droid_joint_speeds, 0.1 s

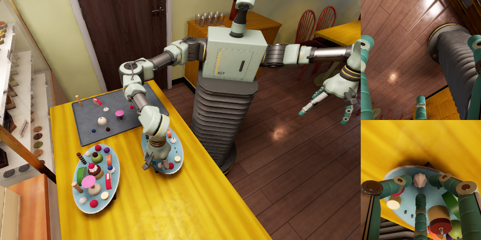R joints 92 41 -94 79 -122 106 -39, 578 -286 97, 1 0 -100, -72 -69 -1, 31, tips 0 -24 146, 20 12 146, -21 12 146. L joints 130 59 -102 112 -109 129 -62, 392 311 311, 0 0 -100, 35 -94 0, 142, tips 0 82 147, 71 -41 147, -71 -41 147. Torso joints 333. Base. Camera 939 -186 766, -67 -4 -74, -11 99 4

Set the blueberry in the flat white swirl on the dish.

[0.19, 0.33, -0.04, 0.17, 0.02, 0.15, -0.05, 0.76, 0.000, -0.010, 0.000, 0.000, 0.000, 0.000, 0.000, 0.000, 0.000, 0.00, -0.01, 0.00, 0.00, 0.00, 0.00, 0.00, 0.00, 0.000, 0.000, 0.000, 0.000, 0.000, 0.000, 0.000, 0.000, 0.000, 0.000, 0.000, 0.000, 0.00]
